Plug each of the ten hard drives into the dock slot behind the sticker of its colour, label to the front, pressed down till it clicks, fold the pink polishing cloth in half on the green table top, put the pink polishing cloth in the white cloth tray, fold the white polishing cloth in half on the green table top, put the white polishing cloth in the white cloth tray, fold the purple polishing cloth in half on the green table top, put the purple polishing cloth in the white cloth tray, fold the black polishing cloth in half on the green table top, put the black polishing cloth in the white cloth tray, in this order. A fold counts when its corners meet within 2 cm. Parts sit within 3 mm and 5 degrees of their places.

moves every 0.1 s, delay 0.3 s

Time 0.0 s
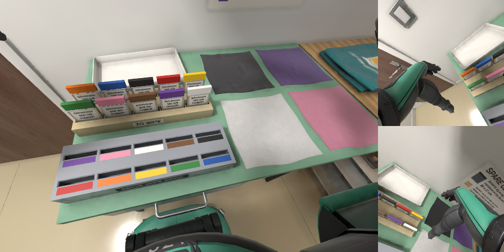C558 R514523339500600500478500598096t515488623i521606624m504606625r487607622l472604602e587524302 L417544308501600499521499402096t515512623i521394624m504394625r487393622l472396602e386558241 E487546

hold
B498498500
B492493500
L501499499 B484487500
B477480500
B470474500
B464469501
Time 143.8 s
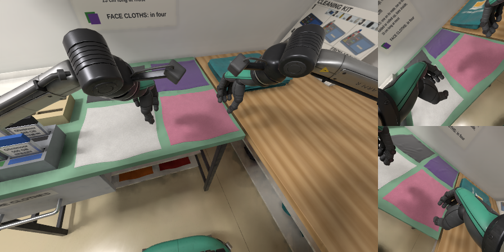C551 R538581334492600497467500594033t515523625i521571625m504570625r488571622l472573609e620542266 L487581321509600499499499400032t515477624i521429625m504430625r487429622l472427610e404557267 E490538

R512533504 L515535503e511515501
R506529502 L508531502e505513497
R502524501 L504525500e502511496
R501515500 L501517500e499507496
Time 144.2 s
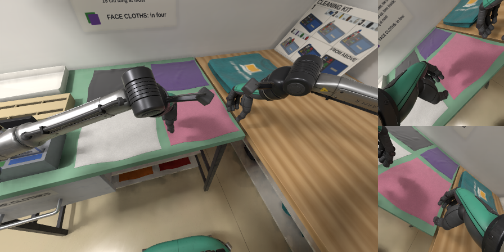C551 R545595336492600497466500594033t515523625i521571625m504570625r488571622l472573609e623542260 L496595323508600500500500400032t515477624i521429625m504430625r487429622l472427610e411562270 E490538

R500511499 L499512499
R500505500 L499505500
hold
L500500500
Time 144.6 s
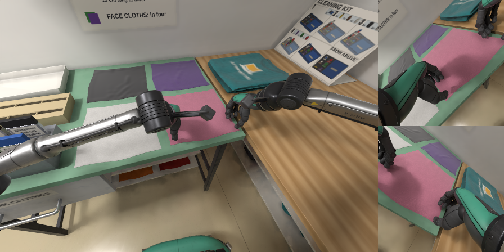C551 R545601336491600497466500594033t515523625i521571625m504570625r488571622l472573609e623544260 L496601323509600500500500400032t515477624i521429625m504430625r487429622l472427610e412566269 E490538

hold
hold
hold
R500499500
R501499500
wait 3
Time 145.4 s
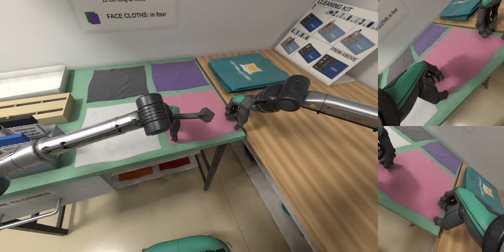C551 R546602337492600497466500594033t515523625i521571625m504570625r488571622l472573609e623544260 L496602323509600500500500400032t515477624i521429625m504430625r487429622l472427610e412566269 E490538

R499500500 L500500500
R499502500 L500502500
R498504500 L500504500
R498505500 L500505499
R498504500 L500504499
R499503500 L500503500
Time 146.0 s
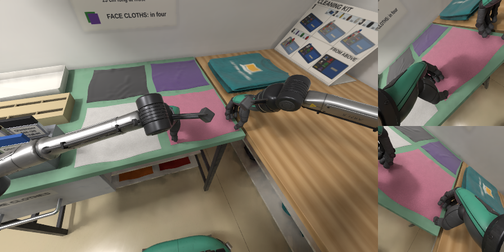C551 R546602337492600497466500594033t515523625i521571625m504570625r488571622l472573609e623544261 L496602323509600500500500400032t515477624i521429625m504430625r487429622l472427610e412566269 E490538

hold
Lm501500500
Rm500501501
Rt500501500
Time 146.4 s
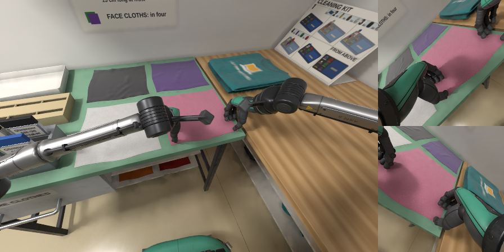C551 R545604337492600497466500594033t515523625i521571625m504570625r488571622l472573609e623545261 L496603323509600500500500400032t515477624i521429625m504430625r487429622l472427610e412567269 E490538

hold
R500501500501500500500 L500502499502500501500
R500501500502500500500t500502499i500498500m500498500r500497500l500498500 L500501499504500501500t500498500i500502500m500502500r500502500l500502500
R499500501502500501500t500505499i500499500m500499500r500494500l500494500 L500502500t501495499m500501500r500506500l500506500
R499501502t501511498i500496499m500498499 L500502502t501488498i500506499m500503499
R499501503t502519495i500492498m500496499 L499502504t500501500i500502500m500502500r500502500l500502500
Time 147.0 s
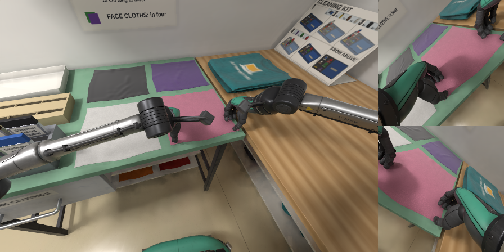C551 R545604337492600499466499594032t515523624i521570625m504570625r488571622l472573609e623545261 L496603323508600503500503400031t515476624i521430625m504430625r487429622l472427610e412567269 E490538

R499500504t502525491i500487496m500493498r500498500 L499502504t500497500i500501500m500501500r500502500l500503500
Rt502522491i499488497m500493498r500498500l500498500 L500502504t501489498i500505499m500503500r500503500
R499500503t501513495i499491498m500494499r500497500l500497500 L500502503t500497500i500503500m500504500r500504500l500504500
R499500503t501510496i499491498m500495499r500497500l500496500 L499502504t500501500i500503500
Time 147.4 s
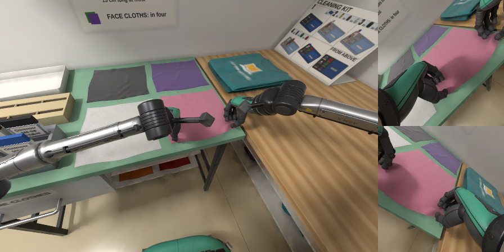C551 R544604338491600499466497594005t517543619i521561623m504565624r488565622l472567609e622545261 L496603324508600504500504400027t515475624i521433625m504433625r487434622l472432610e412567269 E490538

R499500503t502511496i500490497m500496500r500496500l500496500 Li500502501m499504501r500503500l500504500
R499499503t502512495i500488497m500496500r500496500l500496500 L500502503i500503501m499504501
R499499503t502513494i500487496m500496499 L500502503i500504500m500505500r500504500l500504500
R499500503t502514494m500495499r500497500l500497500 L500502503t500498500i500502499m500501499r500504500l500504500
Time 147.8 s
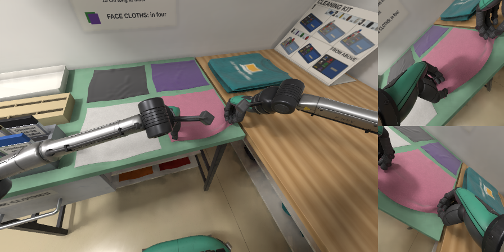C551 R544604339491600499466498594000t516548619i520560624m504559623r488561622l472563609e622546262 L496603325508600504500504400021t516473624i521438625m504437625r487439622l472437610e412567269 E490538

R499500503i499486495r500497500 L499502503t501485497i500507498m500504498r500505500l500504500
R499500503t502515493i499485495m501495499l500498500 L499502504t502473492i500511496m500506497
R499500503m501495498r500498500l500498500 L499502504t503468489i499513495m501507497
Rt502516492i499484494r500498500 L500500502501500500500i499511496m501507498r500502500l500502500
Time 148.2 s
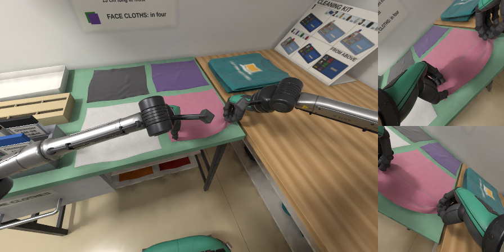C551 R544604340491600499466497594000t516548619i521560625m504557624r488557622l472559609e622546263 L497603326508600503499504400017t515474624i521442624m504441625r487444622l472442610e412567269 E490538

Ri499484494m500495498l501498500 Lr500502500l500503500
Lt500512505i501497502m499496503r500502500l500503500
Ri500483494m500494498r500499500 Lt500507505i501501502m499500503r500506500l501506500
Rt502517492 Lt500505504i501502501
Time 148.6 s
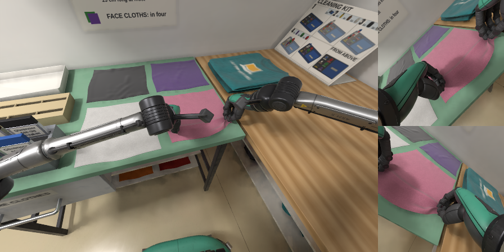C551 R544604341491600499466497594000t516548620i520560625m504556624r488555622l472557610e621546263 L496604327508600504500504400000t515455619i520446624m505448623r487447622l472445610e412567269 E490538

Rl500499500 Lt500498502i500505500m500503501
Ri498483493m500494497r500499500 Lt500496501i500506499m500505500
Rt502517491m500493497l500499500 Lt500495500i500506499m500505500
Rr500499500 Lt500493499
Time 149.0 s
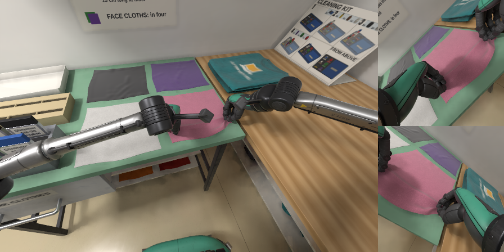C551 R543604341491600499466497594000t516549620i522559625m504556624r488554622l473556610e621546263 L496603327508600505500505400000t515461624i521448626m504448625r487452622l473450610e412567269 E490538

Lt500491498m500502499
L500498499t502481492i498510496m501505497
L500494499t503477490i498513495m501506497l499500500
Lt502488494i499506497m500499499r500495501l498495500
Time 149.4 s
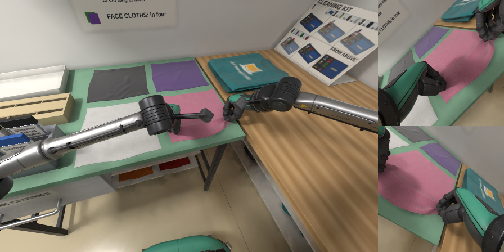C551 R543604341491600499466497594000t516549620i521559625m503556624r488553622l473555610e621546263 L496603327508600505500505400000t515459625i522449626m504451626r487453622l473451610e412567269 E490538

L500497499t501508500i501491501m500491501r500487501l498488501
L501499498501500501500t501516501i501483500m500482501r499480500l499482500
L501499497502500501500t501518501i501481500m500482501r501485500l501482499
L501499497503500501500t500514500i500487498m500487499r501492499
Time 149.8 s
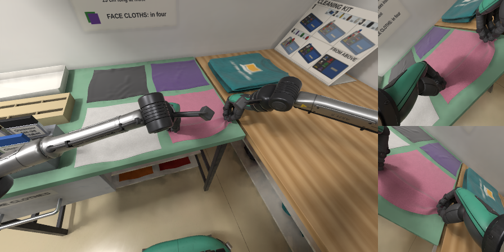C551 R543604341491600499466497594000t516549620i521559625m503556624r488553622l473555609e621546263 L496602327508600505500505400000t514460624i521447626m504446625r487444623l471442610e412566269 E490538

L501500496503500501500m500494499r501495499
L501500496503500501500
L501500497
L500500498502500500500
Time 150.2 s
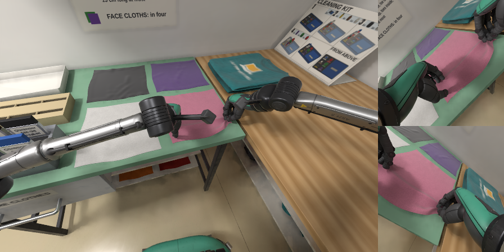C551 R543604341491600499466497594000t516549620i521559625m503556624r488553622l473555609e621546263 L497601326506599508500508400030t515476624i521430625m504430625r488432622l472428609e412566269 E490538

hold
L500500499
hold
hold
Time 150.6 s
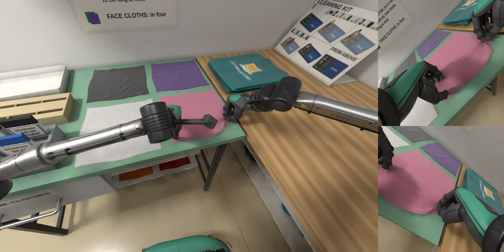C551 R543604341491600499466497594000t516549620i521559625m503556624r488553622l473555609e621546263 L497601325506599511500511401032t515477624i521430625m504430625r488429621l472427609e412567269 E490538

hold
Le498490504
Le496479508
L500499501e495471511
Rt503518491 Le496469511
Le497468510
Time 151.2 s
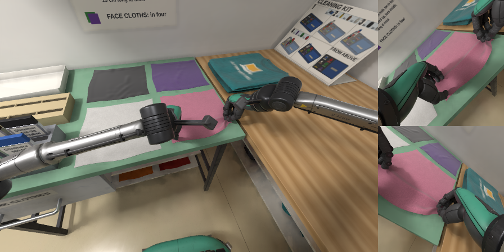C551 R543604341491600499466497594000t516549620i521559625m503556624r488553622l473555609e621546263 L497601325506599511500511401032t515477624i521430625m504430625r488429621l472427609e411563270 E490538

Le499468508
Rl500499500 L499499500e500475506
hold
Rr500499500
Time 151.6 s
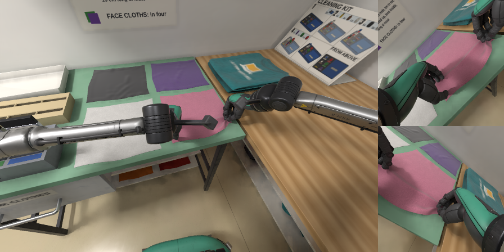C551 R543604341491600499466497594000t516549620i521560625m503556624r488553622l473555609e621546263 L497602325506599511499511401032t515477624i521430625m504430625r488429621l472427609e410550274 E490538

hold
hold
hold
L500501500
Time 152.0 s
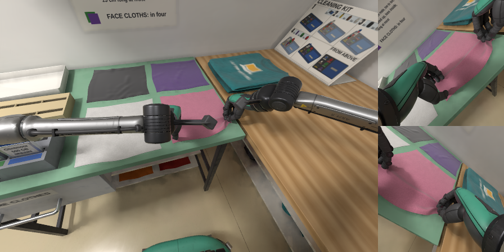C551 R544604341491600499466497594000t516549620i521560625m503556624r488552622l473554609e621546263 L497601325506599511499511401032t515477624i521430625m504430625r488429621l472427609e410547275 E490538

L500502500
L500504500
L500505500
L500505500
L500504500
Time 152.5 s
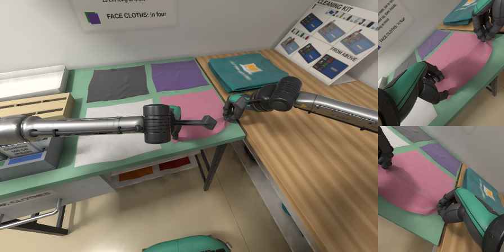C551 R544604341491600499466497594000t516549620i521560625m503556624r488552622l473554609e621546263 L497602325506599511499511401032t515477624i521430625m504430625r488429621l472427609e410548275 E490538

hold
hold
L500504501497500500500
L500504501495500499500t501498501i500502500m500502500r500502500l500502500
L500503502496500499500t501496500i500503500m500501500r500506500l500506500
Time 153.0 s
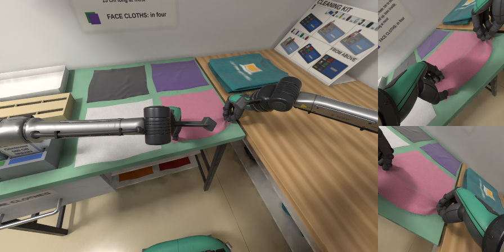C551 R543604341491600500466497594000t516549620i521560625m503556624r488552622l473554609e621546263 L497603325506599511499511401032t515476624i521430625m504430625r488429621l472427609e410548275 E490538

L499503503t502489498i499506499m500503500
L499503504t503479494i499511497m500505498r500505500l500505500
L499503504t503472491i499513496m500507498
L500501503502500500500t502478492i500511497m500507498r500503500l500503500
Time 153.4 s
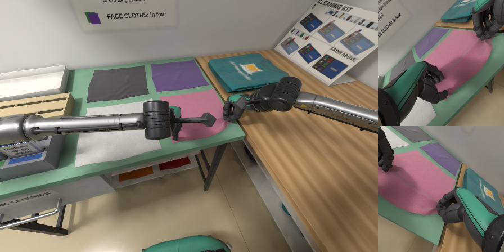C551 R544604341491600500466497594000t516549620i521560625m503556624r488552622l473554609e621546263 L497603325507600505499505400029t514475624i521432625m504431625r488433621l472431609e410548275 E490538

L501499502i500507498m500506499r500503500l500503500
L501499502502500500500t501490496i500509497m500505499r500504500l500503500
L500499503t501491497i499511497m500504500r500504500l500504500
Rm501493497 L500500503502500501500m500504500
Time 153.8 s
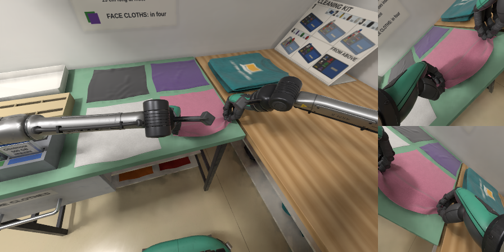C551 R543604340491600499466497594000t516549620i521560625m503556624r488552622l473554609e621546263 L497604326507600507499507400000t516453618i521441623m504439623r488437621l472436609e410548275 E490538

L500500502502500501500t502491496i500511496m501505499r500503500l500504500
L500500502503500501500t502490496i500511496m501505499r500504500l500504500
L500500502t502489495i500512496m500505498
L500500502502500500500t502488495i499512496m500506498r500503500l500502500
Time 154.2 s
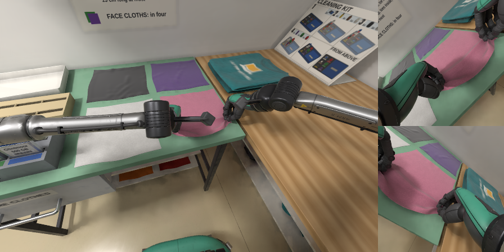C551 R544604341491600499466497594000t516549620i521560625m504556624r488552622l473554609e621546263 L497604328506599509499509400000t516450618i520444624m504442624r488442621l472440609e411548275 E490538

L500500502t502488494i499514495m500506498l500502500
L500500502t503488494m501507498r500502500
Lt503487493i498515494l500502500
Lm501507497r500502500
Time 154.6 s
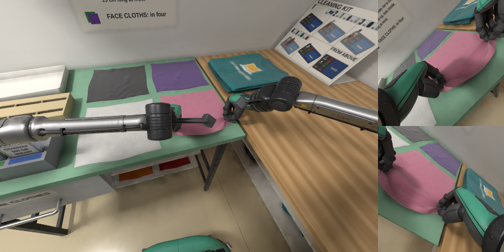C551 R544604341491600499466497594000t516549620i521560625m504556624r488552622l473554609e621546263 L497604329506599512499512401000t516449618i522444625m504444624r488446621l472444609e411549275 E490538

Lt502486493i498515494l500502500
hold
Lm500507497
hold
Lt503485493r500501500
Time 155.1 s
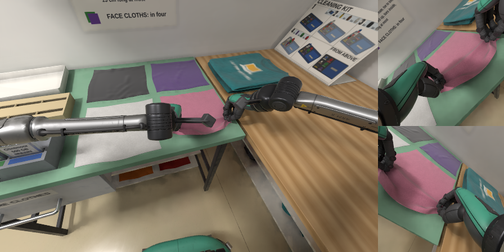C551 R544604341491600499466497594000t516549620i521560625m504556624r488552622l473554609e621546263 L497604329506599512499512401000t516449619i523445625m504445625r488449621l472447609e411549275 E490538

Li497516494
Lt503485492i497516493l500501500
Li498517493m501508497r500501500
Li499518492
R500499500 L499499500r500501500l500501500
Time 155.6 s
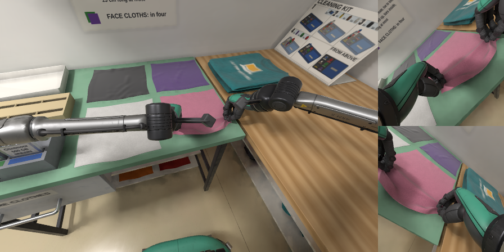C551 R544604341491600499466497594000t516549620i521560625m504556624r488552622l473554609e621546263 L497604329506599512499512401000t515448619i522444626m504445625r488449621l472447609e411549275 E490538

R500497501 L500498501t503484492m500508496
R499493502 L500494502499500500500
R499489503 L500489503i495515494r500501500e500491502
R499486505 L498485505499500500500
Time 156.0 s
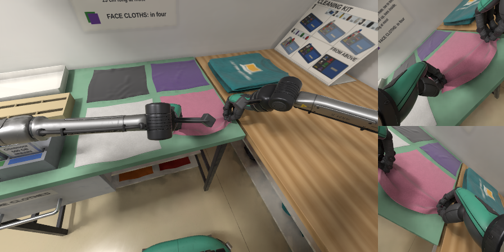C551 R544603341491600499466498594000t516549620i521560625m504556624r488552622l473554609e621546263 L497603329506599512499512401000t516448619i525447625m505446625r488450621l472448609e411549275 E490538

R498483507501500500500 L498482507499500500500t503484491l500501500
R497481510 L497481510498500499500i495515493m501508496
R497481513 L496481513498500499500r500501500
R495483515 L495483516
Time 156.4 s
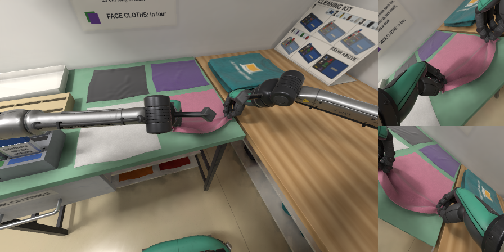C551 R543598343491600500466497594000t516549620i521560625m504556624r488552622l473554609e621546264 L496598331506599511499511401000t516447620i525447625m504447625r488451621l472449609e411545276 E490538

R495486517501500500500 L495485518498500500500
R494488519 L495488519
R495490520 L494490520499500499500e503492502
R495492518501500500500 L494492518499500499500
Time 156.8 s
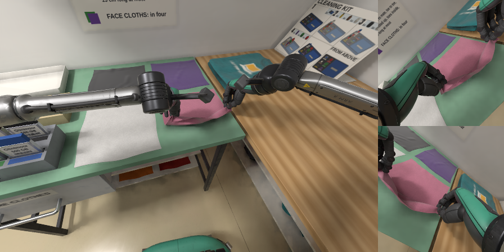C551 R541592348491600500466497594000t516549620i521560625m504556624r488552622l473554609e618546269 L495592337507599508499508400000t516447620i524447625m504447625r488452622l472450609e411542276 E490538

R496493515 L495492515
R497495511 L497495511499500500500
R498497508 L498496508
R498498504 L499498504
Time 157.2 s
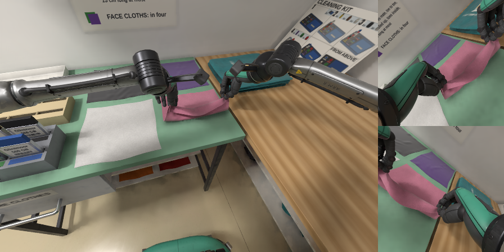C551 R540588356491600501466495594000t516549620i521560625m504556624r488552622l473554609e614548274 L493588344507600506499506400000t516447620i524447625m504447625r488452621l472450609e412540277 E490538

hold
R500499500
L500500500
hold
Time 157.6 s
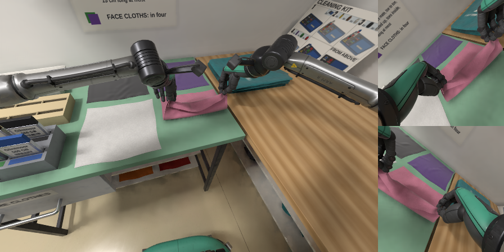C551 R539587359491600502466495594000t516549620i521560625m504556624r488552622l473554609e613548276 L492587347507600505499505400000t516447620i524447625m504447625r488452621l472450609e413540278 E490538

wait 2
R501500497 L500500498
R501500495 L501500495
R502501491 L502501491
R503501487 L504501487
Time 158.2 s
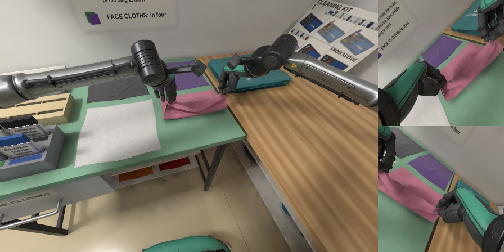C551 R539587358491600502466495594000t516549620i521560625m504556624r488552622l473554609e613548276 L492587347507600505499505400000t516447620i524447625m504447625r488452621l472450609e413540278 E490538

R505502483 L505502483499500500500
R506502480 L506503480
R506503478 L506503478
R506503478 L506503478
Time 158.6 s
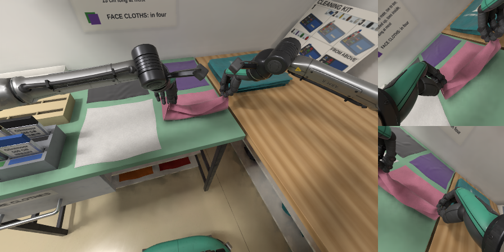C551 R540588354491600502466495594000t516549620i521560625m504556624r488552622l473554609e616547272 L494588342507600505499505400000t516447620i524447625m504447625r488452621l472450609e412540277 E490538

R506503478499500500500 L506503478e498499499
R506503478 L506504478e498499499
R506504478 L507504478499500500500e499500500
R506506478 L507505478
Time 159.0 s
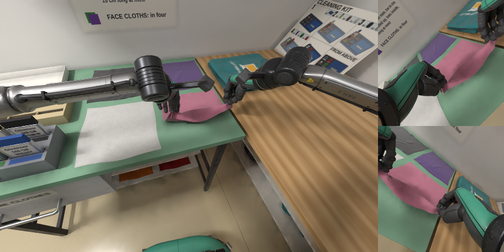C551 R542589345491600502466495594000t516549620i521560625m504556624r488552622l473554609e620545265 L496589333507600505500505400000t516447620i524447625m504447625r488452621l472450609e411541276 E490538

R505510481 L506509481
R504514486499500500500 L504514486
R502518494 L501519493
R500520500 L499521500
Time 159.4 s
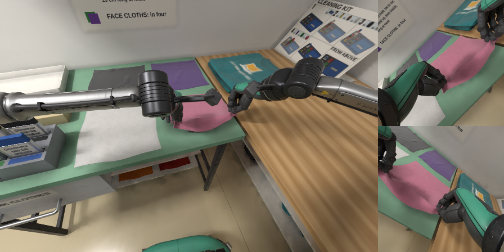C551 R545591336491600502466495594000t516549620i521560625m504556624r488552622l473554609e624541258 L498591325507600504500504400000t516447620i524447625m504447625r488452621l472450609e411542276 E490538

R499518504 L498518504
R499515505 L499515505
R499510504 L499510504
R499506502t503517491 L500506502m500507496r500499500
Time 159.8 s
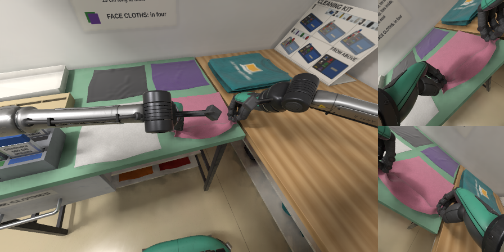C551 R545600335491600501466496594000t516549620i521560625m504556624r488552622l473554609e624543258 L498600324507600504500504400000t516447620i524447625m504447625r488452621l472450609e411546276 E490538

Rt502508496i499489496m501498499r500505500l499504500 L500502501500500499500t501494496i496509495m500501498r499494501l499495501
Rt500489502i499501499m500507500r500513500l499512500 L500501500t500514503i497494499m500491500r499487501l499487501
R500500500t499476504i499510500m500512501r500518501l499516500 Lt501523505i498486500m501489500r500483500l500481500
Rt500474504i500511500m500514501r500512500l500510500 Lt501528505m501486501r500482500
